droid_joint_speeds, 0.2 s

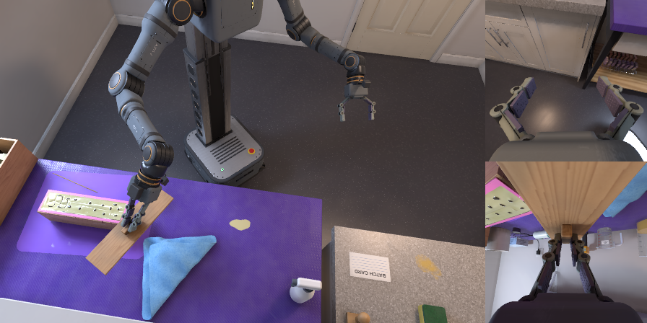R joints 14 56 85 12 -81 66, 511 -671 152, 23 -69 -68, 95 32 0, 15. L joints 6 24 96 56 -52 144, 614 232 66, 72 -44 -54, -51 -86 2, 106. Torso joints 800. Camera 924 -610 1011, -39 33 -86, 60 80 3

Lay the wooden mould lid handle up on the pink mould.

[0.20, 0.03, -0.31, -0.11, -0.34, 0.30, 1.00, 0.00, 0.00, 0.00, 0.00, 0.00, 0.00, 0.00, 0.000]
